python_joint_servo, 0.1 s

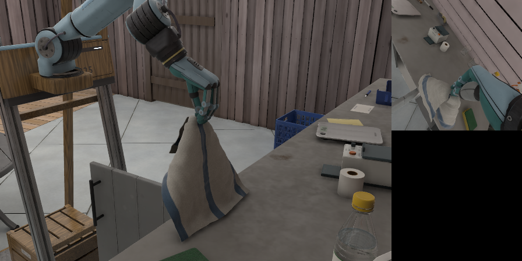R joints -19 56 -61 83 -91 -67 87, 909 -158 1147, 1 -1 -100, 86 51 0, 0, tips 15 42 126, 21 53 126, 4 50 127, -13 47 121, -27 49 109. Torso joints 771. Camera 1455 -840 1430, -60 72 -34, 77 64 0
arm.servo_j([-0.323, 0.972, -1.057, 1.443, -1.582, -1.175, 1.515])
arm.gripper.move(0.000)
arm.move_thumb(0.015, 0.042, 0.126)
arm.move_index(0.021, 0.053, 0.126)
arm.move_middle(0.004, 0.050, 0.127)
arm.move_ring(-0.013, 0.047, 0.121)
arm.move_little(-0.027, 0.049, 0.109)
torso.move(0.771)

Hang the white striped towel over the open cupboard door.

arm.servo_j([-0.391, 0.867, -1.067, 1.554, -1.669, -1.271, 1.354])
arm.move_thumb(0.022, 0.091, 0.096)
arm.move_index(0.018, 0.025, 0.112)
arm.move_middle(0.005, 0.034, 0.117)
arm.move_ring(-0.012, 0.047, 0.121)
arm.move_little(-0.028, 0.049, 0.109)
